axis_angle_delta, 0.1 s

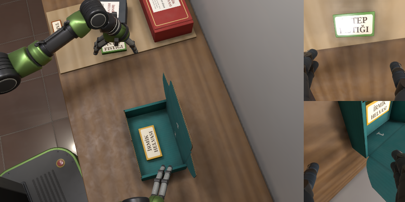R 530 -305 111, 60 37 -71, 27 74 61, 126, tips 0 -75 145, 12 74 147, -12 74 147. L 603 235 99, -11 5 -99, 89 -43 -12, 126, tips 0 75 145, 12 -74 147, -12 -74 146. Base. Camera 433 -381 1208, 16 31 -94, 89 -46 0

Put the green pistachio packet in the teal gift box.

right position: 0.0 0.0 0.0; thumb: 0.0 -0.1 0.1; index: 0.0 0.0 0.0; middle: 0.0 0.0 0.0
left position: 0.9 5.0 -1.3; rotation: -0.24 -0.58 0.78 9.6; thumb: 0.0 0.0 0.0; index: 0.0 0.0 0.0; middle: 0.0 0.0 0.0
base: 0.0 0.0 0.0
